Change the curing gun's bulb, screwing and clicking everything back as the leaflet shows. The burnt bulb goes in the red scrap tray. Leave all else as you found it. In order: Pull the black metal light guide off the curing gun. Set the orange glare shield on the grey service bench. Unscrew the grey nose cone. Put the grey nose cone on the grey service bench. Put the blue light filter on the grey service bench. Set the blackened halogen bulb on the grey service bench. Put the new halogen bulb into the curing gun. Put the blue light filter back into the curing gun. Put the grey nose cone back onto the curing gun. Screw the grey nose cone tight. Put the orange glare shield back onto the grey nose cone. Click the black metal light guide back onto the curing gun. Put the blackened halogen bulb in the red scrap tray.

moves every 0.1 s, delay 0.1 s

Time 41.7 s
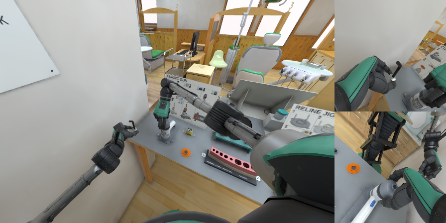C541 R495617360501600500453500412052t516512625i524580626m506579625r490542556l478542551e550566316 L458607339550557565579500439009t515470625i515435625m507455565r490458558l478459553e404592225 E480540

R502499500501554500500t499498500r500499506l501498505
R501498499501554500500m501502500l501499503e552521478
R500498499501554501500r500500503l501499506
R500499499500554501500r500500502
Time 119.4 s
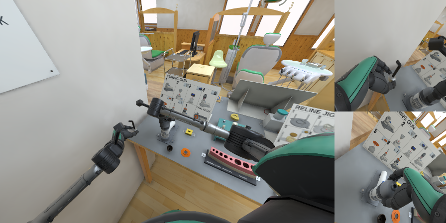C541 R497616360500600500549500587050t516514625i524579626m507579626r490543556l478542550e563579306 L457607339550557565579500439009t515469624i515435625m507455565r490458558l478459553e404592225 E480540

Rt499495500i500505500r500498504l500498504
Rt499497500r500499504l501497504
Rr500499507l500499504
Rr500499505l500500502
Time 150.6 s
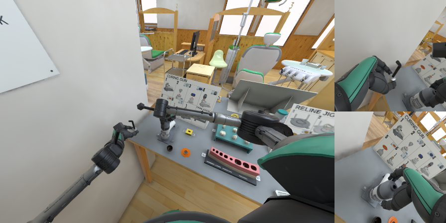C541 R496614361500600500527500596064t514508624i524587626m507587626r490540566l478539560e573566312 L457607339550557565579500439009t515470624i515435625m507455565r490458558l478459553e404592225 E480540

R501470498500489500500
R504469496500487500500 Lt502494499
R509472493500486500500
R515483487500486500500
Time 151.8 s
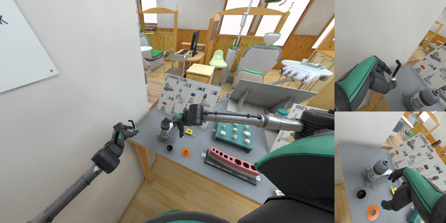C541 R516617344500600500470500596064t514508624i524587626m507587626r490540566l478539560e606553294 L457607339550557565579500439009t516470625i515435625m507455565r490458558l478459553e404592225 E480540

R522543482500487501500
R519539484500487501500
R516534487500488500500
R511526492500491500500
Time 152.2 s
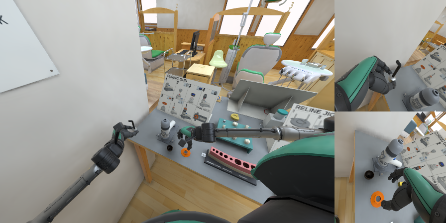C541 R525634337500600500453500588064t514508624i524587626m507587626r490540566l478539560e611551288 L457607339550557565579500439009t515470624i515435625m507455565r490458558l478459553e404592225 E480540

R505517495500494500500
R502509498500497500500
hold
hold
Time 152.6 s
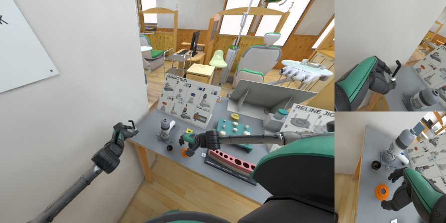C541 R527641336500600500446500584064t514508624i524587626m507587626r490540566l478539560e611552287 L457607339550557565579500439009t515470624i515435625m507455565r490458558l478459553e404592225 E480540

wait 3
Rt500498500i499501500m499498499
Rt500494501i497506501m499485494
Rt500487500i494513500m498466478
Rt501484499i494514499m500462461
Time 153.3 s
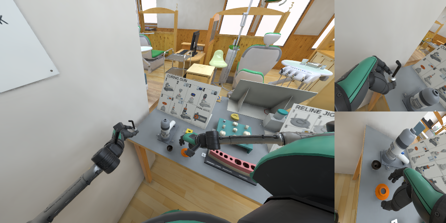C541 R527640336500600500446500584065t514504625i522591626m506578622r490540566l478539560e611552287 L457607339550557565579500439009t515470624i515435625m507455565r490458558l478459553e404592225 E480540

Rt501486498i494512497m501473458
Rm502489470
hold
hold
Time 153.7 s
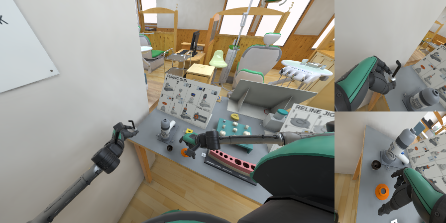C541 R527640336500600500446500584071t515488623i516604624m506544579r490540566l478539560e611552287 L457607339550557565579500439009t515470624i515435625m507455565r490458558l478459553e404592225 E480540

hold
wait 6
R500502500t500503501i500491502
R500503500t500508502i500485502
R500504499t500511501i500482495
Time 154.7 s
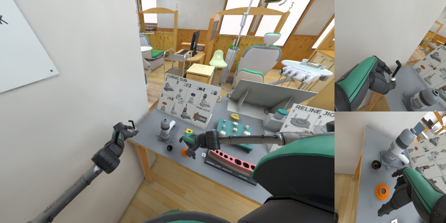C541 R527641336500600500446500584068t515489623i515601624m507543575r490540566l478539560e611552287 L457607339550557565579500439009t515470624i515435625m507455565r490458558l478459553e404592225 E480540

R499504499t500512501i500486491
R499505499t500510498i501488484
R500504500t500509493i501490487
R500504500t500511487i501492492
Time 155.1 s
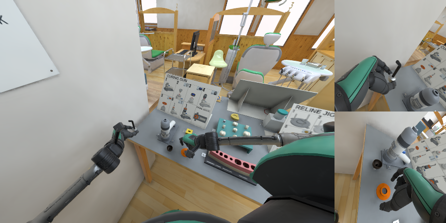C541 R527643335500600500446500584043t516503624i516580613m507543575r490540566l478539560e610553288 L457607339550557565579500439009t515470624i515435625m507455565r490458558l478459553e404592225 E480540

R500504500t500511484i500497497
R500505499t500511488i500498500
R500504500t499501501i500496499m500500499r500500499
R500504500t500506502i502490497m500500497r500500498l501500498
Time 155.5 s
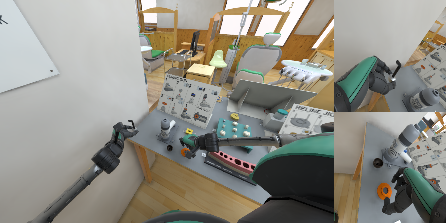C541 R527645335500600500446500584027t516517608i516574608m507543575r490540566l478539560e610554288 L457607339550557565579500439009t515470624i515435625m507455565r490458558l478459553e404592225 E480540

R500504500t501502498i500500499m500500499r500501500l501500500
R500504499t501501495i500503501r500500501
R500504499r500500501l500500501
R500506500t500501498m500500501
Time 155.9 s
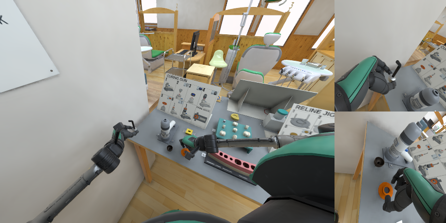C541 R527646335500600500446500584024t516519607i517573607m507543573r490540566l479539559e609555288 L457607339550557565579500439009t515470624i515435625m507455565r490458558l478459553e404592225 E480540

R500509500
R500511500
R500511499
R500508500
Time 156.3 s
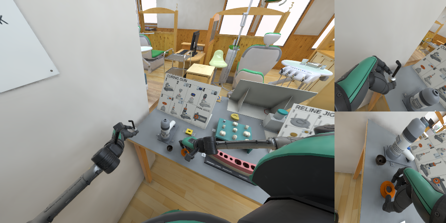C541 R527650335500600500446500584023t516520606i517574608m507543574r490540566l479539560e608558288 L457607339550557565579500439009t515470624i515435625m507455565r490458558l478459553e404592225 E480540

R500505500
hold
Ri499501501
hold
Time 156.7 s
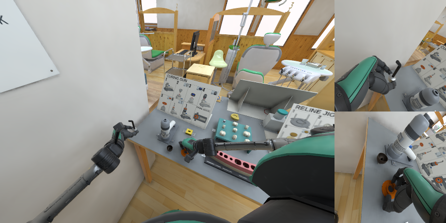C541 R527652335500600500446500584023t516520606i517573607m507543574r490540566l479539560e608558288 L457607339550557565579500439009t515470624i515435625m507455565r490458558l478459553e404592225 E480540

hold
Rt500505500i500496501
Rt501505500
hold
Ri501496501
Rt500497501i501496501
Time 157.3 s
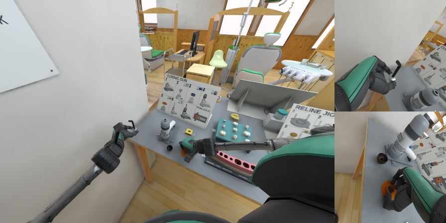C541 R527652335500600500446500584017t517524606i517569607m507543574r490540566l479539560e608558288 L457607339550557565579500439009t515470624i515435625m507455565r490458558l478459553e404592225 E480540

Ri501496501
Ri500496500
Rt500499500i500495500
hold
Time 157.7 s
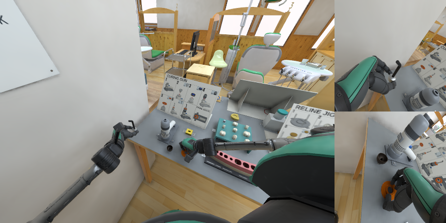C541 R527652335500600500446500584017t517522606i518564607m507543574r490540566l479539560e608558288 L457607339550557565579500439009t515470624i515435625m507455565r490458558l478459553e404592225 E480540

Rt500502500i499500500
Rt500504499i500499499m500500498r500500498l500500498
Rt500505499i500498499m500500497r500500497
R500502500i500496499l501500497
Rm500500497r500500497
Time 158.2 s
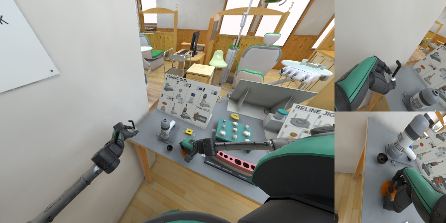C541 R527652335500600500446500584015t517524607i518565607m507543572r490540564l479539558e608558288 L457607339550557565579500439009t515470624i515435625m507455565r490458558l478459553e404592225 E480540

Ri501495499m500500497r500500497l501501497
Lt501494499
Rm500500497r500500497l500500498
R501501500m500500497l500500498
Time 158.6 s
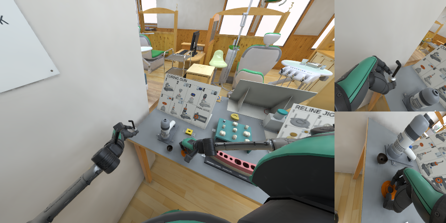C541 R526652335500600500446500584015t517525607i518565608m507543569r490540561l479540555e608558288 L457607339550557565579500439009t515470624i515435625m507455565r490458558l478459553e404592225 E480540

R501499500500499500500
R499492501500497500500m500501498r500501498
R497483502500494500500
R493471506500490500500m500501498l500501499
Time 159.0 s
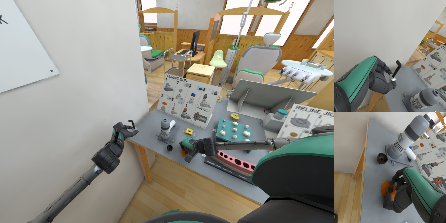C541 R526650335500600500444500583015t517525607i518565608m507544566r491540559l479540553e609556288 L457607339550557565579500439009t515470624i515435625m507455565r490458558l478459553e404592225 E480540

R488462509500487500500e502481506
R484455513500485500500r499502499
R481452516500484500500
R479451518499483500500
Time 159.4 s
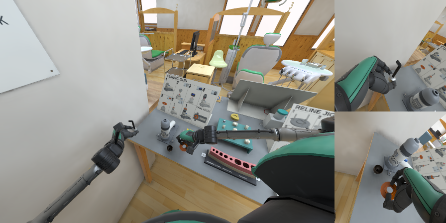C541 R522636339500600501431500573015t517525607i518565608m507545564r490541558l479541552e609551290 L457607339550557565579500439009t515470624i515435625m507455565r490458558l478459553e404592225 E480540

R478450519499483500500
R477450519499483500500
R477451518500483500500
R476456519500483500500
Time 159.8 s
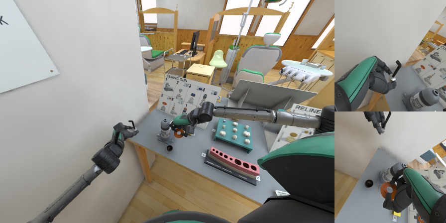C541 R512613348500600500415500552015t517525607i518565608m507545564r490542557l479541552e605547297 L457607339550557565579500439009t515470624i515435625m507455565r490458558l478459553e404592225 E480540

R475464521500483500500
R474478522500483500500
R475493521500483500500e471504524
R480505518500484500500e474505519
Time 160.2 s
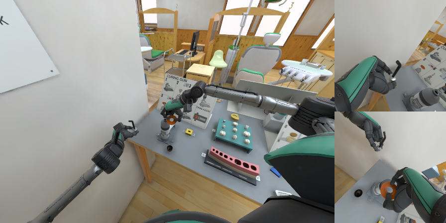C541 R502601356500600500405500530015t517525607i518565608m507545564r490542557l479541552e594549307 L457607339550557565579500439009t515470624i515435625m507455565r490458558l478459553e404592225 E480540

R486513513500486500500e478509513
R492516507500490501500
R497514502500493500500
R500509500501496500500
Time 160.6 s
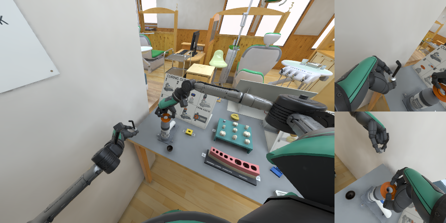C541 R496606361500600500401500512015t517525607i518565608m507545564r490542557l479541552e588553310 L457607339550557565579500439009t515470624i515435625m507455565r490458558l478459553e404592225 E480540

hold
hold
R500501500500500500500
hold
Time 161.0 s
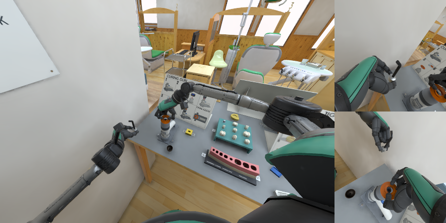C541 R496608361500600500400500510015t517525607i518565608m507545564r490542557l479541552e587553310 L457607339550557565579500439009t515470624i515435625m507455565r490458558l478459553e404592225 E480540

hold
R500500501496500501500
R500500502489500502500
R499501502484500504500
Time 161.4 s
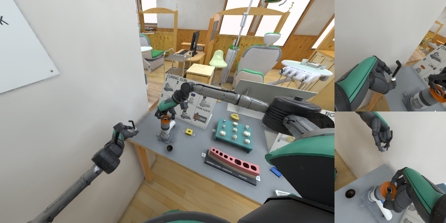C541 R496608361499600496400499510015t517525607i518565608m507545564r490542557l479541552e586554311 L457607339550557565579500439009t515470624i515435625m507455565r490458558l478459553e404592225 E480540

R499501502483500504500
R499501502487500503500
R499501501
R500502500498500501500
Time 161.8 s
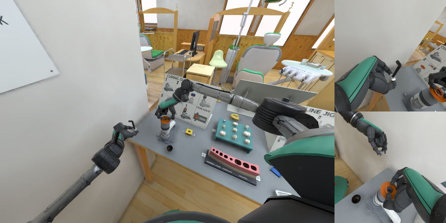C541 R496608361494597476401497510015t517525607i518565608m507545564r490542557l479541552e581556313 L457607339550557565579500439009t515470624i515435625m507455565r490458558l478459553e404592225 E480540

R500502499t499501499i501494497
hold
R500502500
R500502500
